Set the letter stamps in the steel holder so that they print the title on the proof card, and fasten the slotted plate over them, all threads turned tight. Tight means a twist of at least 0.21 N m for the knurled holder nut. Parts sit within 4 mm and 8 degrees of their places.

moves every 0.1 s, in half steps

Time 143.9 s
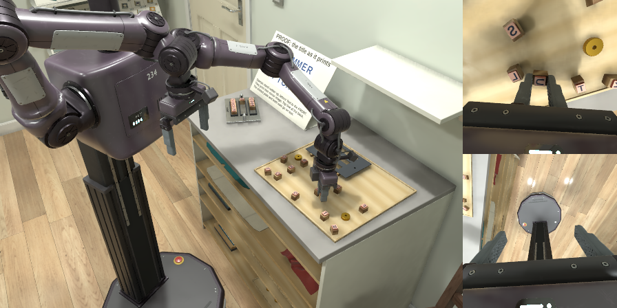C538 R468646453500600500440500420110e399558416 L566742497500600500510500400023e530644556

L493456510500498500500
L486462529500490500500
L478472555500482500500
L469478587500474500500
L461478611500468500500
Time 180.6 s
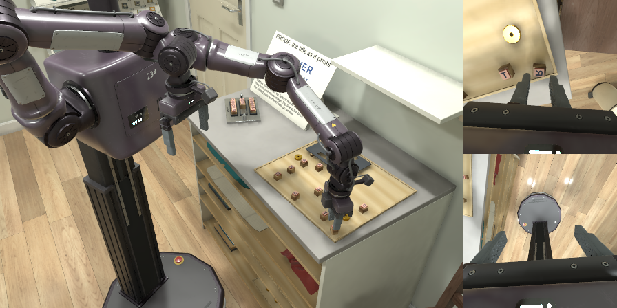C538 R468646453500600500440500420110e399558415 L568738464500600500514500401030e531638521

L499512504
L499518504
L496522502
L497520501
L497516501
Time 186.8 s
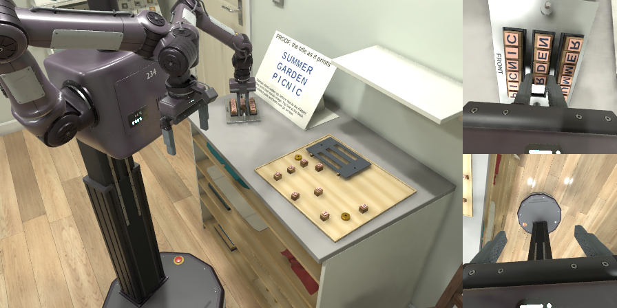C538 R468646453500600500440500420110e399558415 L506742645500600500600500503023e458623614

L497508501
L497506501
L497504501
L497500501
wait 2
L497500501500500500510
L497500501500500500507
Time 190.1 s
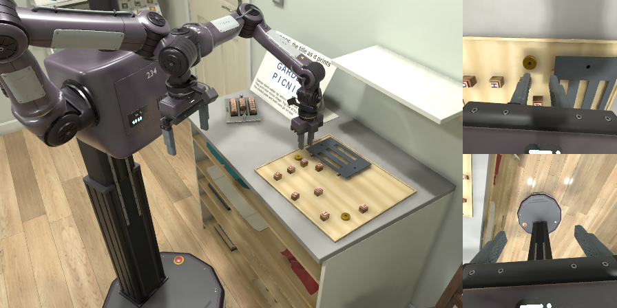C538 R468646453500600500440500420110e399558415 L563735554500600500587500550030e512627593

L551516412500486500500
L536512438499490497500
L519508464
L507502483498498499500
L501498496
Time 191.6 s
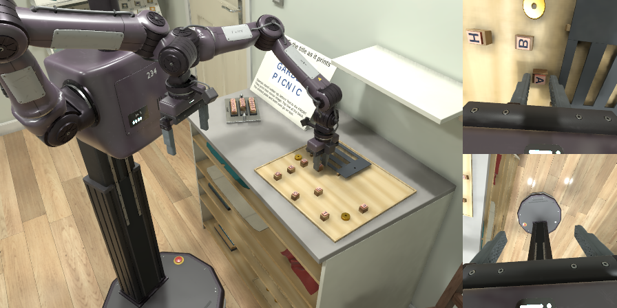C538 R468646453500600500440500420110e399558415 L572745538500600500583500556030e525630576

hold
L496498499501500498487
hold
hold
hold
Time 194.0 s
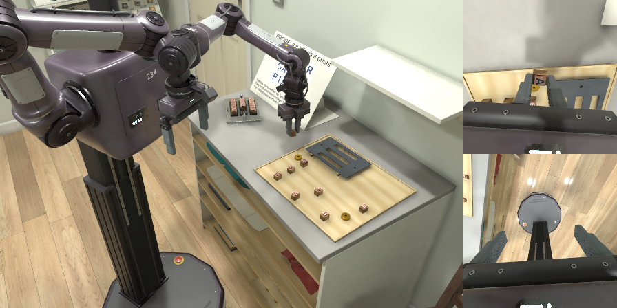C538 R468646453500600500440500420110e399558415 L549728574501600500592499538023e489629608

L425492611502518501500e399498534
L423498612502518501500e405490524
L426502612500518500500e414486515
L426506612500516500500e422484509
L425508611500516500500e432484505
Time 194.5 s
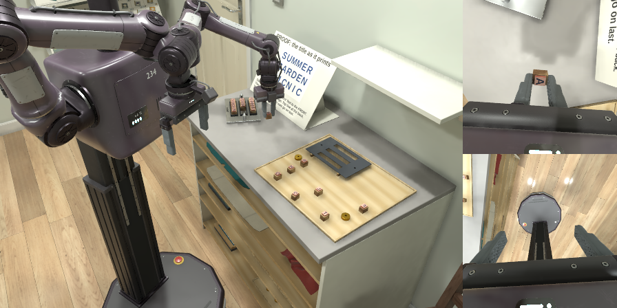C538 R468646453500600500440500420110e399558415 L531728603501600500597500524023e463626614

L425510611500518500500e442480500
L426512609503518499500e459480497
L429512604503516499500e466486497
L443510587500514500500
L454510566500510500500
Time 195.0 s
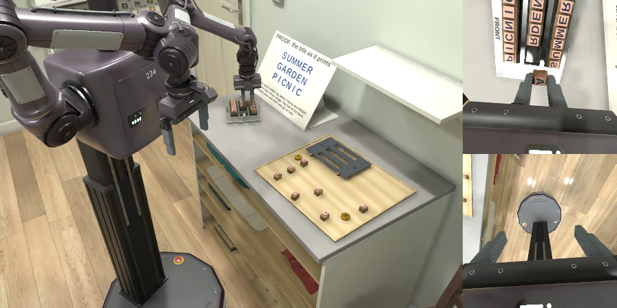C538 R468646453500600500440500420110e399558415 L510732635500600500600500507023e451622614

L473506537501506498500
L487502516
L494500506
hold
hold
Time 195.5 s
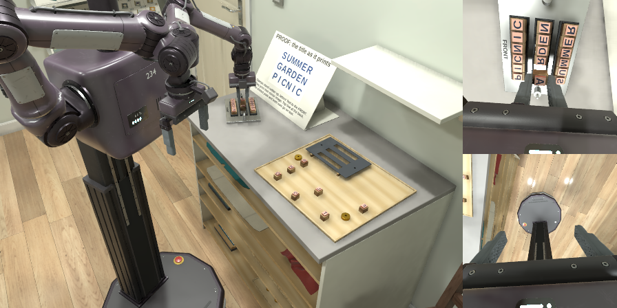C538 R468646453500600500440500420110e399558415 L506733640501600500600499504023e450621614

hold
hold
L499504497499502502500
L499510497
L498520499
L498526499
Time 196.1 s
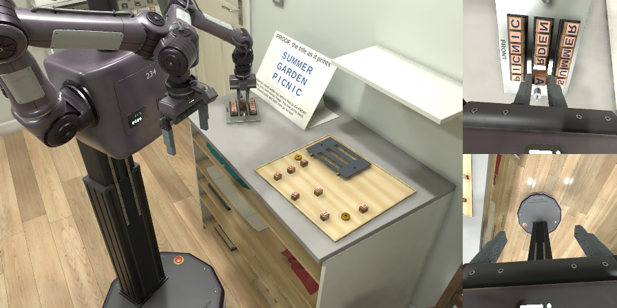C538 R468646453500600500440500420110e399558415 L506736640500600499600500503023e452623614

L498528499
L496526499
L497520501
L497512501
L497508501
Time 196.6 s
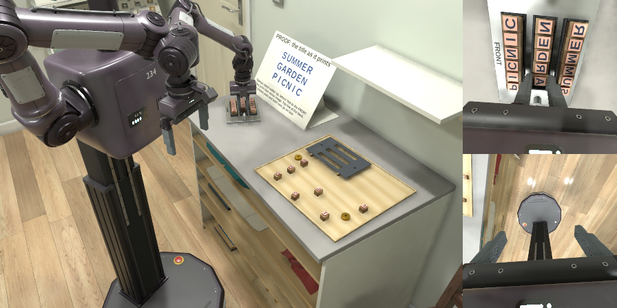C538 R468646453500600500440500420110e399558415 L506743640500600500600500503023e454626614

L499506502
hold
hold
hold
L497500501500500500510
L497500501500500500507
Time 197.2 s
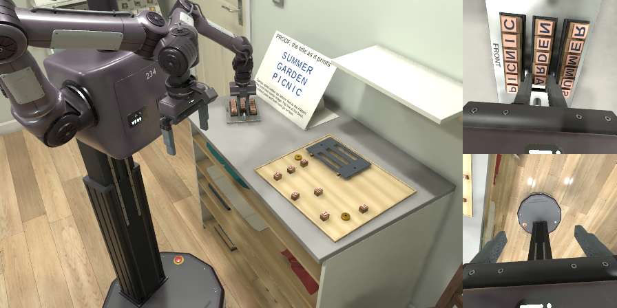C538 R468646453500600500440500420110e399558415 L506744641500600500600500503023e455627614

hold
L498500499
L498492499
L497480498e491496499
L498468496
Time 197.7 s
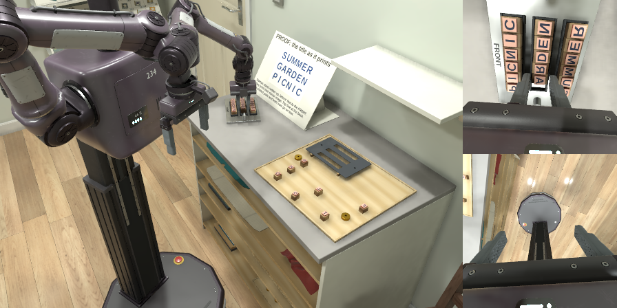C538 R468646453500600500440500420110e399558415 L507742641500600500600500503030e454626614

L500464493500502500500
L503468478500512500500
L509478453500526500500
L519484424500540500500
L528486396500552500500e507484500
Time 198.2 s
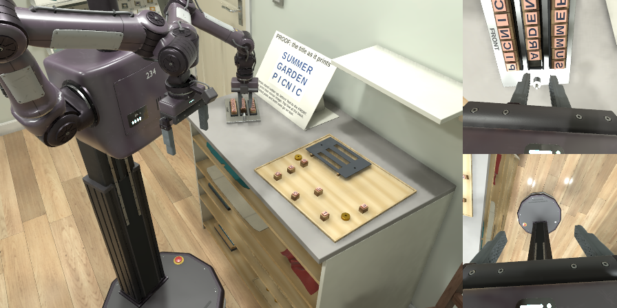C538 R468646453500600500440500420110e399558415 L509735630500600500599500484030e452620614

L532484379500562500500e519488500
L533484373500566500500e535490501
L534488372500566500500e549494501
L534490372500566500500e560500499
L533494371498566499500e573508495
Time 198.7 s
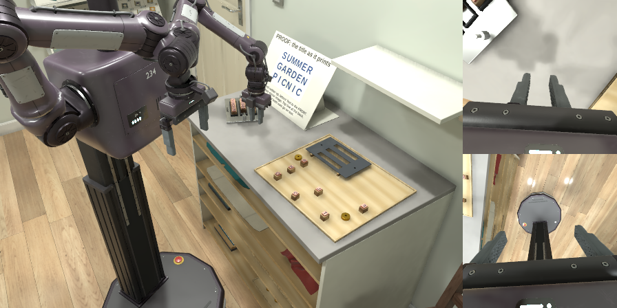C538 R468647453500600500440500420110e399558415 L519732595500600501570501429030e463618614

L533496371498566499500e582514492
L534496372500566500500e596520485
L534498372500566500500e606522474
L534500372500566500500e611524463
L533502371500566500500e612528449
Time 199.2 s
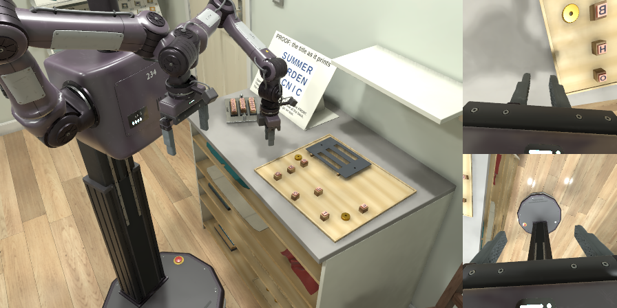C538 R468646453500600500440500420110e399558415 L529731559500600501513501401030e490623608

L534504372498566499500
L533510373500566500500
L532514372500566500500
L533516371500566500500
L532516379498562499500
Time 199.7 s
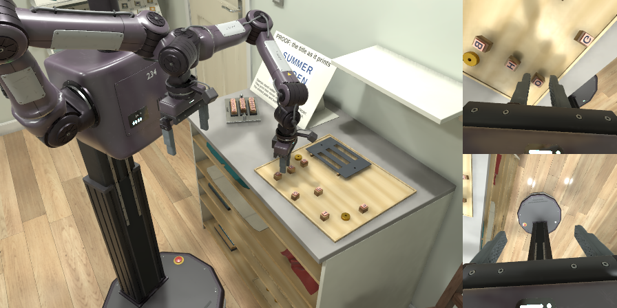C538 R468646453500600500440500420110e399558415 L539735523500600501450501413030e519631584

L525516397498554499500e558512404
L517514423500540500500e541506424
L512508453498524499500
L504504476498512499500
hold
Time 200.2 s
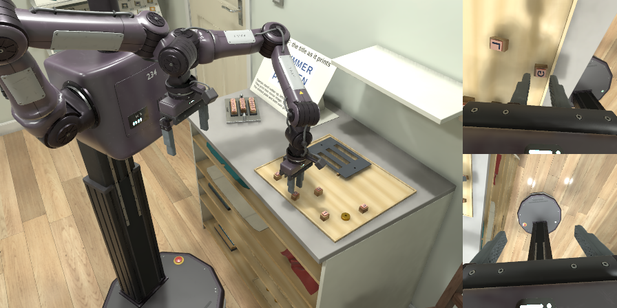C538 R468646453500600500440500420110e399558415 L544739504500600500424500435030e528633567

hold
hold
hold
L497506501
L497514501
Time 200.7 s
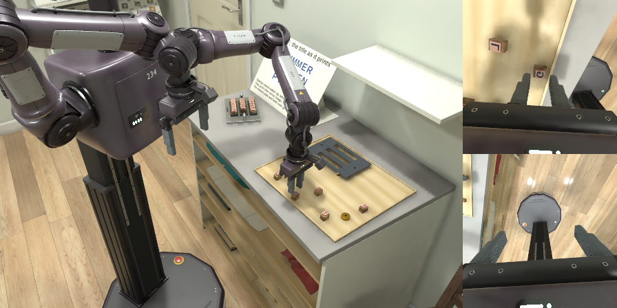C538 R468646453500600500440500420110e399558415 L544739504500600500424500435030e529634567

L497518501
L498520499500498500500
L498518499
L497514501
hold
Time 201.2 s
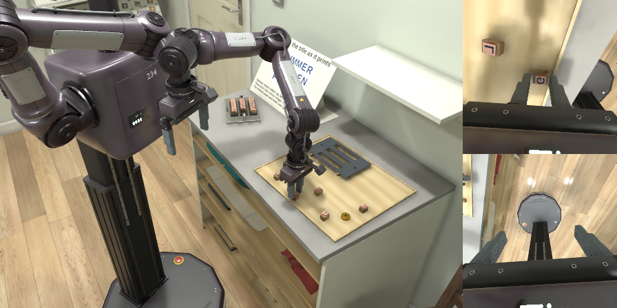C538 R468646453500600500440500420110e399558415 L544745504500600500425500434030e529636565

L498500499
L498498499500500500487
hold
hold
hold
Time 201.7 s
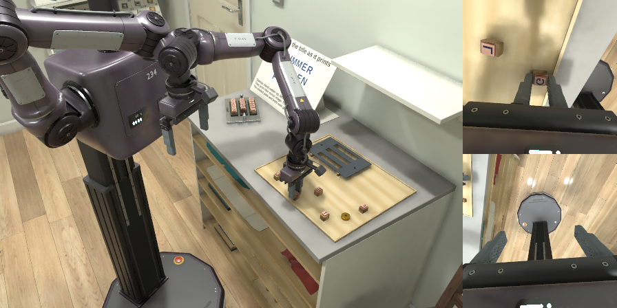C538 R468646453500600500440500420110e399558415 L544745504500600500425500434023e529636565

hold
hold
L497498501500500500492
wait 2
L497484501
L497470501
L496462502
L493460510501496498500
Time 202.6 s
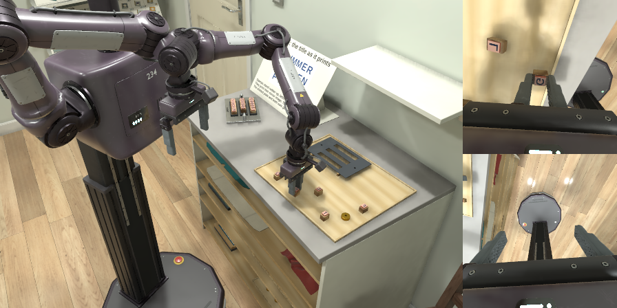C538 R468646453500600500440500420110e399558415 L544740504500600500425500434023e528634567

L487464530500482500500
L480472556500468500500
L473476588500454500500
L465478611500442500500
L460478622500434500500
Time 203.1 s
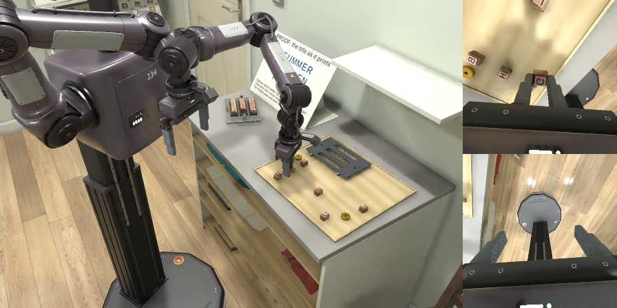C538 R468646453500600500440500420110e399558415 L539732523500600500453500412023e517630586

L460478627500432500500
L461480625500432500500
L460484627502432501500e388476572
L461492628502432501500e386482557
L462496626500432500500e382482544
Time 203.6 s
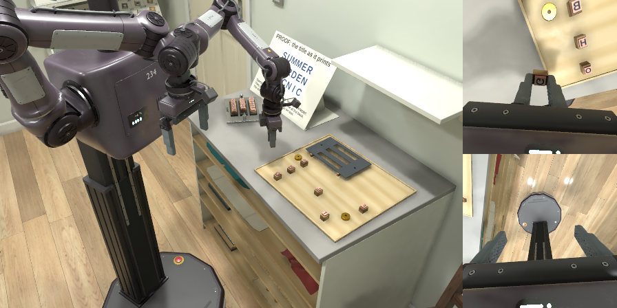C538 R468646453500600500440500420110e399558415 L529728556500600500511500401023e487623609

L461498628500432500500e389482530
L460500627500432500500e400482518
L460502627500432500500e414484508
L461504628500432500500e421490503
L461506628502432501500e435496500
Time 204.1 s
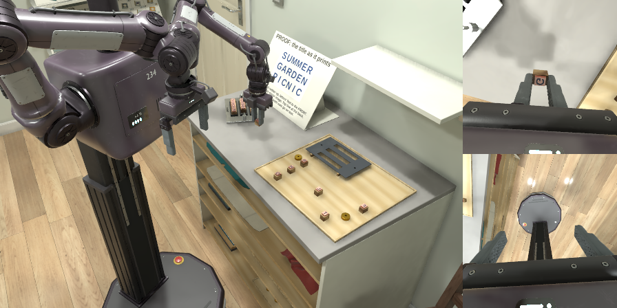C538 R468646453500600500440500420110e399559415 L518729595500600500575500434023e459618614

L461510628502432501500e446504498
L462512626501432498500e466502497
L462512619501434498500e489490498
L466510602500446500500e496496499
L474510579500460500500
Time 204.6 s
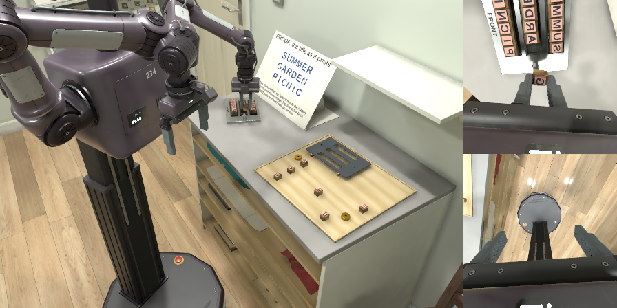C538 R468646453500600500440500420110e399558415 L509732627500600500599500487023e450618613

L484506547503474499500
L493502522503488499500
L496500507
hold
L498498499500500500500
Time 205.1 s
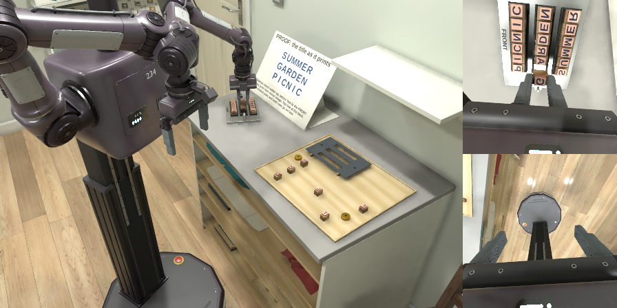C538 R468646453500600500440500420110e399558415 L507733636500600500600500503023e450619614

hold
L498500499
L498504499
L498510499
L497520498
L498528499
